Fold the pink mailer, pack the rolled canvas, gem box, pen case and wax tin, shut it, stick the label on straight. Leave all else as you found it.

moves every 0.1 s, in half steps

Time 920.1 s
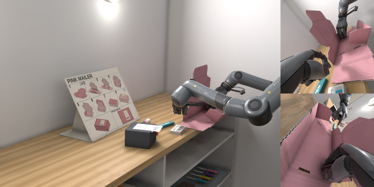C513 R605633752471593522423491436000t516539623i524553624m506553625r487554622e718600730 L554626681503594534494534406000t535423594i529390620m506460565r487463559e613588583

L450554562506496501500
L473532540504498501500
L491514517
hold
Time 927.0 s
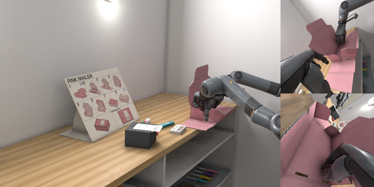C513 R605633752471593522423491437000t516540623i524555624m506552625r487551621e718601730 L577613671496595531512531406073t518522619i528404625m506460565r487460584e634598567

hold
L521510484503496507500r500501502
L559522454509492516500r500501502e604512443
R502522502 L570538439518494524500e638506431
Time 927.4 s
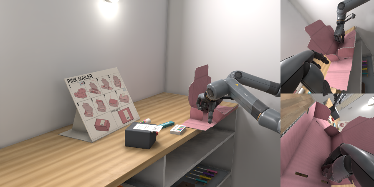C513 R605633752471593522423491437000t516540623i524555624m506552625r487551621e718600730 L583615666490594534513535407076t518524617i528404625m506460565r487461587e644599561

L555554445523498529500r500500502
L527568460525502531500r500500503
L507574475523504531500
L495578481521506528500r500500502e508476467
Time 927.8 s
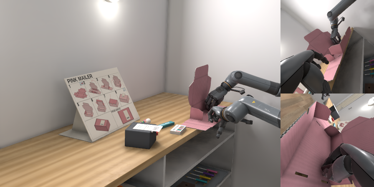C513 R605633752471593522423491437000t516540623i524555624m506552625r487551621e718600730 L590626657472583548505551414076t518524617i528404625m506460565r487461589e664595549

L486590485516504523500r500500502e497498495
L479598494509502516500r500500502e503526531
L476588512505502507500r500500502e497538552
L473570524502502502500r500500502e485534552
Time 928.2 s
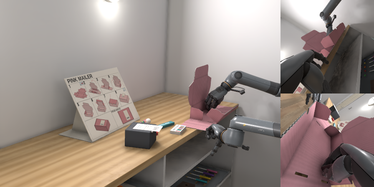C513 R605633752471593522423491437000t516540623i524555624m506552625r487551621e718600730 L586647656462572558494560421076t518524617i528404625m506460565r488461592e664599554

L467542537r500500502e468524543
L464514544r500500502
L471478527497502495500r500500502
L483450503495502493500r500500502
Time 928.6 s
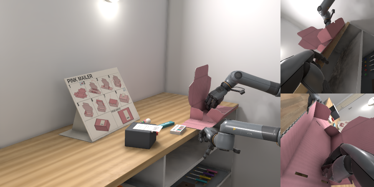C513 R605633752471593522423491437000t516540623i524555624m506552625r487551621e718600730 L580651663462572558494561421076t518524617i528404625m506460565r488461594e657602560

L493434495496502491500r500499503
L496432497496504489500
L499432506494504487500r500499503
L503432515493502484500
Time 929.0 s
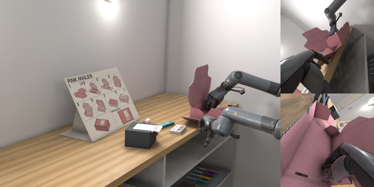C513 R605633752471593522423491437000t516540623i524555624m506552625r487551621e718600730 L580637661469577556496558419076t518524617i528404625m506460565r488460598e651595552

L508434524493500484500r500500502
L511440528493500484500i500499500r500500502
L518444536491498482500r500500502
L523448543489494480500r500499502
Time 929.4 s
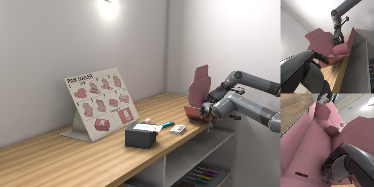C513 R605633752471593522423491437000t516540623i524555624m506552625r487551621e718600730 L583622667480584550503552415076t518524617i528404625m506460565r488460601e646594552

L524454545490490478500r500499502
L524458547489490480500i500498500r500499502
L524468549491492482500i500497500r500499502
L524476549491490482500i500497499r500499502
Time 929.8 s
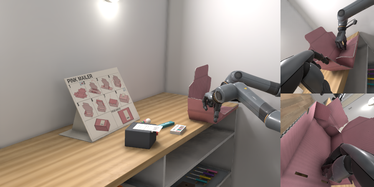C513 R605633752471593522423491437000t516540623i524555624m506552625r487551621e718600730 L588613675488589543514545412076t518524617i528404625m506460565r488459603e644599562

L524484549493488481500i500497499r500499502
L523488551493486481500i500497499r500499502
L525494551495482481500i500497499r500500502
L526500549500478480500i500498499r500499502
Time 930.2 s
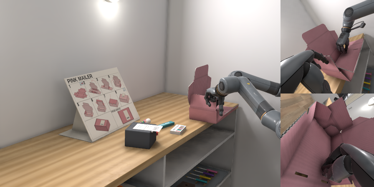C513 R605633752471593522423491437000t516540623i524555624m506552625r487551621e718600730 L595609686498593538532536412077t518524617i528403625m506460565r488458606e643604574

L526510547508470479500i500499499r500499502
L526520545516460480500r500499502
L525528539521456484500i500498500r500499502e603524539
L523534533525456486500i500501501r500499502e599512524
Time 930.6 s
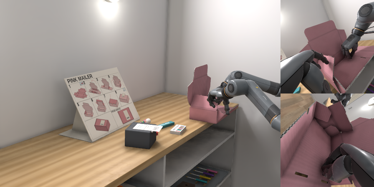C513 R605633752471593522423491437000t516540623i524555624m506552625r487551621e718600730 L600611694501589545556537426076t518524617i528404624m506460565r487457608e659610584

L517538528528456489500i500503501r500499502e600504520
L512538524528458491500i500503501r500499502e604498531
L499532526517464497500i500503501r500499502e577494544
L485526528502474500500i500503501r500499502e538496548
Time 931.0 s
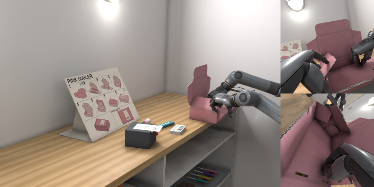C513 R605633752471593522423491437000t516540623i524555624m506552625r487551621e718600730 L603616700489578562578545457076t518524617i528404625m506460565r487455611e679610591

L473520528496484501500r500499502e496502536
L467518525494492501500i500501501r500499502e464506520
L467516525490498500500i500499500e443508510
L465516526486498499500i500498500r500498502e431506510
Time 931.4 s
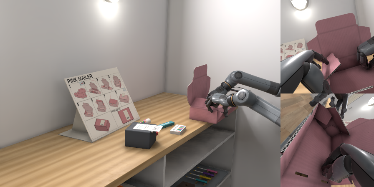C513 R605633752471593522423491437000t516540623i524555624m506552625r487551621e718600730 L597618705481579558582545464076t519525617i528404626m506460565r487454613e674611596

L467518525480498498500t499500500i500497499r500497502e425502511
L472518521474500497500i500497499r500497503e423498512
L478520518468500496500i500497499e422496516
L483520515466500498500t499500500r500498502e426492517
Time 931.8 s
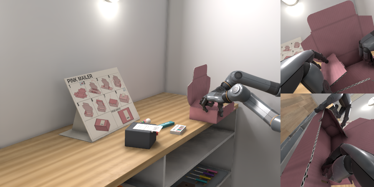C513 R605633752471593522423491437000t516540623i524555624m506552625r487551621e718600730 L593620709481588544583538459078t518524617i529399624m506460565r487452615e658611599

L486518510476500498500t499499500i500502500e451492512
L491514504t499501499i499506501r500501500
Lt499502499i499508502r500501500
hold
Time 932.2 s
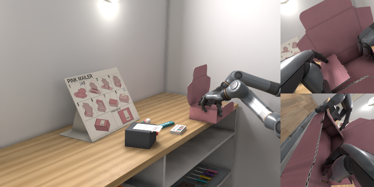C513 R605633752471593522423491437000t516540623i524555624m506552625r487551621e718600730 L592620709481591536583534456080t517526616i529400624m506460565r487451616e653610601

Lt500498501i499508501r500501499
L493514503i499508501e490500498
L491514504e480498496
Le484496497
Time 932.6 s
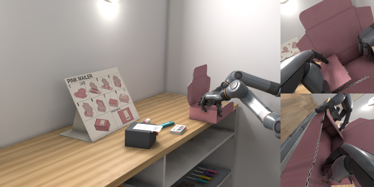C513 R605633752471593522423491437000t516540623i524555624m506552625r487551621e718600730 L591620710481591536583535456080t516528615i528402624m506460565r487453615e651610600

L491514503
hold
hold
L498516500484500497500i500502501r500498502e475494504
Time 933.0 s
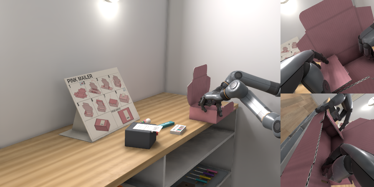C513 R605633752471593522423491437000t516540623i524555624m506552625r487551621e718600730 L591620710481592535583534455080t516528615i528402624m506460565r487453615e650610600

Rt504526488i499486494m500491495r500497499 L500520498470500495500r500497502e451488512
Rt505531484i499483492m500489494r500496498 L500524498465500492500i500505501r500496502e444482518
L500526498465498490500i499509502e447480525
Rt506531484i499482492 L505526497468492486500t500498501i499514502r500499500e454480530
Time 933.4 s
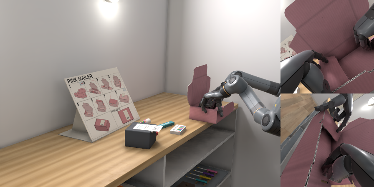C513 R605633752471593522423491437000t516541623i524555624m506552625r487551620e718600730 L593622709484597517584523451079t516525616i529399624m506460565r487449617e639606604

R502520502t505531484i499483492 L509524494470486484500r500502499e463480534
R502510502 L511520494474480485500t499498501i499514502r500504498e469480537
R502502502 L511512494479478490500i499511501r500506497e475482536
R500500500 L507508495487486494500i500504500r501507496e488490522
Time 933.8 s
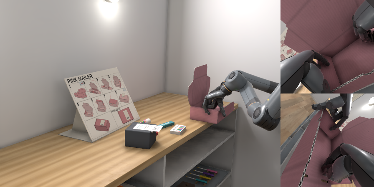C513 R605632752472594521423491436000t516541623i524555624m506553625r487551621e718600730 L596624707491600499591508460071t516523617i527411626m506460565r487450617e633602611

Li500495499r501508496
Lt500498501i501488498r501509495
R500500500 L500500500500500500500i501486498
Li501486497m500499500
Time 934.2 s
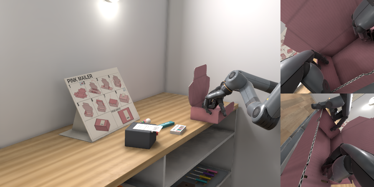C513 R605632752472594521423492436000t516541623i524555624m506553625r487551621e718600730 L596624707491600497592507461076t516523617i528402624m506460564r487455615e632602612

Lt499497501i501487497r500504497
Li501493498m500499501r500500499
Li500502500r500497500
hold
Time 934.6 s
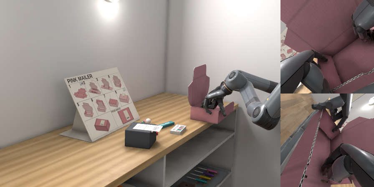C513 R605632752472594521423492436000t516541623i524555624m506553625r487551621e718600730 L596624707492600497592507461079t515522618i529394622m506459565r487453615e632602612

hold
L498502500m500501500r500499502
Lt500498501i500502501m500502499r500498503
L499506496498496498500m500503499e494498501
L501508494496496497500t500497501i500501500m500502498r500498503e490496500
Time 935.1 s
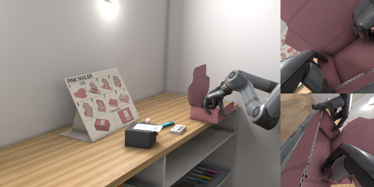C513 R605632752472594521423492436000t516541623i524555624m506553625r487552621e718600730 L596624707492600497592506462077t515521618i529395622m506461564r487451617e632602612

Lr500498501e492496501
Lm500499499r500500499
L498506498
hold
Lt499508496m500498502r500503498
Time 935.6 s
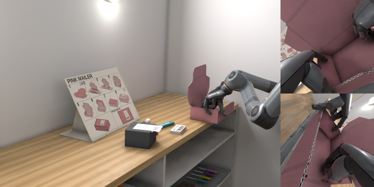C513 R605632752472594521423492436000t516541623i524555624m506553625r487552621e718600730 L596624707492600496592506462077t515521618i529394622m506461563r487450617e630601612

R500502500 Lt499507497m500497504r500504497
Lr500505496
Lm500497505r500505496
Lt499502499m500498504r500505496
Lt499502499m500499503r500505497
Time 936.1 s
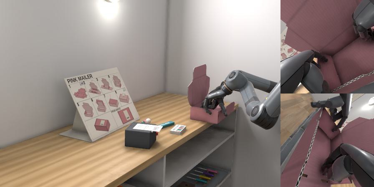C513 R605632752472594521423492436000t516541623i524555624m506553625r487552621e718600730 L596624707492600496592506462085t514528615i529394622m506458566r487451615e630601612

Lt499502498m500501502
Lm500502500r500505498
Lm500503498r500505499
Lm500503496r500505500
Lm500502494
